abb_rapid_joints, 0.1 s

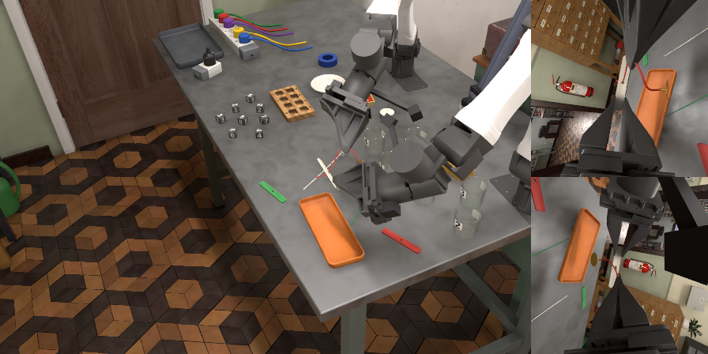R joints 54 29 81 12 107 88, 426 189 175, 71 48 -51, 29 45 84, 0. L joints -12 -2 134 -7 52 91, 460 240 141, 75 -48 -46, -58 -13 -80, 14. Camera 748 987 828, -15 -75 -64, -96 26 -9
T_ROB_R: MoveAbsJ [53.8,29.2,80.8,12.0,106.9,88.0], vmax, fine, tool0;
T_ROB_R: g_MoveTo 0.0;
T_ROB_L: MoveAbsJ [-11.8,-1.5,134.2,-6.7,51.5,90.6], vmax, fine, tool0;
T_ROB_L: g_MoveTo 13.9;

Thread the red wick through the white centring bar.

T_ROB_R: MoveAbsJ [55.6,30.3,80.7,9.5,112.2,87.3], vmax, fine, tool0;
T_ROB_L: g_MoveTo 10.6;
